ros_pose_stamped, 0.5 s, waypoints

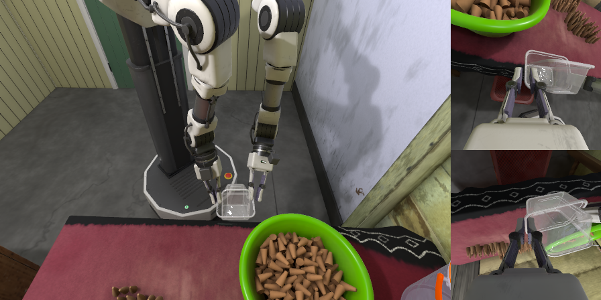R 462 -171 91, 45 -14 -88, 66 72 22, 4. L 540 -77 94, 44 -65 -61, -65 -70 28, 14. Camera 764 -406 712, -51 46 -72, 68 74 -1
right_pose: {position: {x: 0.4617, y: -0.1709, z: 0.0907}, orientation: {x: 0.376, y: 0.895, z: 0.024, w: 0.240}}
right_gripper: {position: 0.0043}
left_pose: {position: {x: 0.5398, y: -0.0770, z: 0.0940}, orientation: {x: 0.856, y: -0.272, z: 0.344, w: 0.273}}
left_gripper: {position: 0.0142}

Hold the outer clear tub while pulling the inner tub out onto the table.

right_pose: {position: {x: 0.4617, y: -0.1708, z: 0.0907}, orientation: {x: 0.376, y: 0.895, z: 0.025, w: 0.241}}
right_gripper: {position: 0.0000}
left_pose: {position: {x: 0.5420, y: -0.0814, z: 0.0898}, orientation: {x: 0.857, y: -0.271, z: 0.344, w: 0.271}}
left_gripper: {position: 0.0002}
